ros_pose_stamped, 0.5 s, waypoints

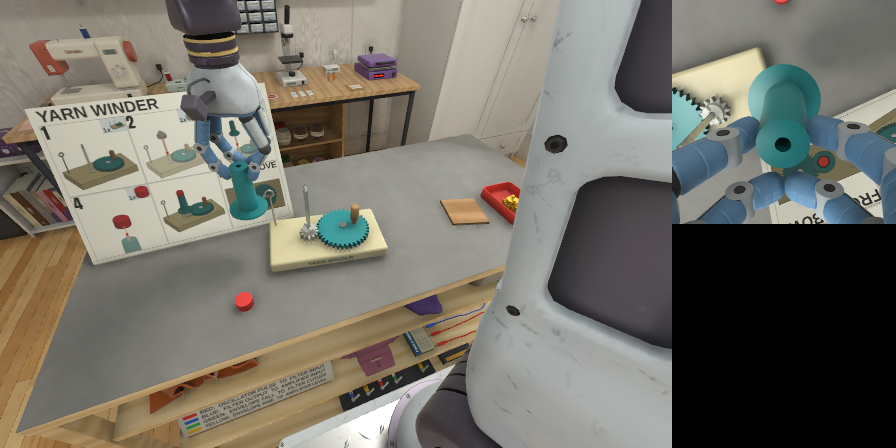R 736 173 211, 1 1 -100, 41 91 1, 24, tips 19 -20 147, 18 20 146, -18 7 143, -18 -7 143. Camera 318 162 451, 68 -24 -69, -34 -94 0
pose: {position: {x: 0.7357, y: 0.1735, z: 0.2112}, orientation: {x: 0.212, y: 0.977, z: 0.005, w: 0.003}}
gripper: {position: 0.0239}
thumb: {thumb_x: 0.0186, thumb_y: -0.0196, thumb_z: 0.1465}
index: {index_x: 0.0184, index_y: 0.0203, index_z: 0.1464}
middle: {middle_x: -0.0184, middle_y: 0.0071, middle_z: 0.1430}
ring: {ring_x: -0.0184, ring_y: -0.0072, ring_z: 0.1431}

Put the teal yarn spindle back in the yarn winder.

pose: {position: {x: 0.7342, y: 0.1019, z: 0.2610}, orientation: {x: 0.036, y: 0.999, z: 0.005, w: 0.002}}
gripper: {position: 0.0076}
thumb: {thumb_x: 0.0186, thumb_y: -0.0116, thumb_z: 0.1435}
index: {index_x: 0.0184, index_y: 0.0082, index_z: 0.1424}
middle: {middle_x: -0.0184, middle_y: 0.0057, middle_z: 0.1423}
ring: {ring_x: -0.0184, ring_y: -0.0052, ring_z: 0.1420}
